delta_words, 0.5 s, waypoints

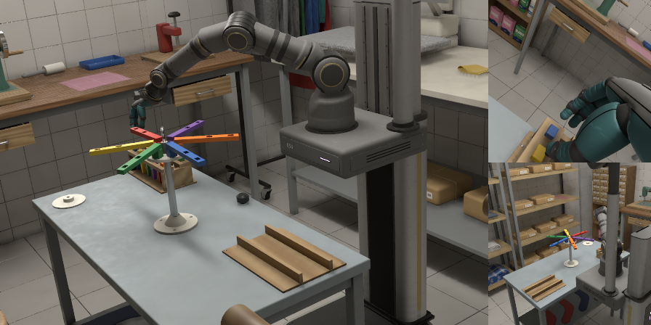R -395 612 2020, -23 97 -10, -56 -5 83, 29, tips 13 18 105, 17 60 106, 3 60 105. Base. Camera 775, -3 35 94, 100 9 0

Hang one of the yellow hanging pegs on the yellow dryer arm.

R left 2 down 10 away 2 tipaway 0 open 1t500500500i500501500 B500500500
